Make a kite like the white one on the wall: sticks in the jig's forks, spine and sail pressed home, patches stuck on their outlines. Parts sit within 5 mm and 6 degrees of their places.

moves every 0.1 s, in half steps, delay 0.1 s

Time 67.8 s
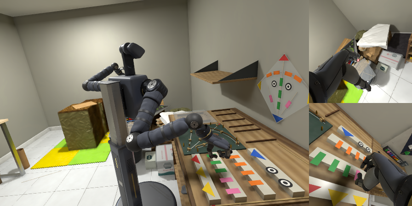C515 R563614400501600495599499488007t518531606i518563608m506544574r490540566l478539560e466594420 L422552650500600500447500415096t515512623i521394624m504394625r487393622l472396602e347538590

R500502500
R500510500e500510500 L500510500e500510500
R500526500e500526500 L500526500e500526500
R500538500e500540500 L500540500e500540500
R500538500e500542500 L500540500e501542502
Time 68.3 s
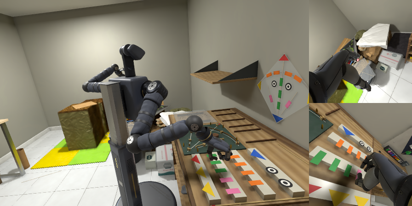C515 R563618400501600495599499488007t518531606i518563608m506544574r490540566l478539560e466596421 L421556650500600500447500415096t515512623i521394624m504394625r487393622l472396602e347540589

R500528500e501532497 L500528500e501532502
R500514500 L500512500
hold
hold
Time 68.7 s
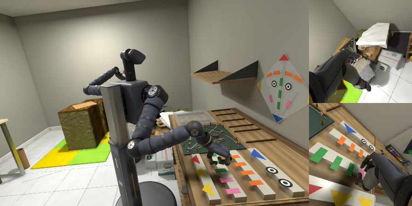C515 R563623400501600495599499488007t518531606i518563608m506544574r490540566l478539560e466603420 L421561650500600500447500415096t515512623i521394624m504394625r487393622l472396602e347547589

hold
R500500500
R505500497500504500500
R523502484496520500500
R542504468492538502500
